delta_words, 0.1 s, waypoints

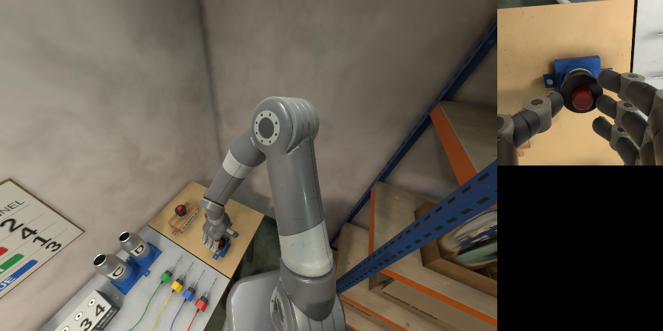R -131 795 339, -3 100 -6, -58 -7 -81, 36, tips 0 -31 176, 30 27 178, 0 28 178, -30 27 178. Base. Camera 1628, 0 69 72, 100 0 0

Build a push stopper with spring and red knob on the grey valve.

R right 5 up 15 away 5 tipaway 0 close 1t500500500i500500500m500500500r500500500 B500500500
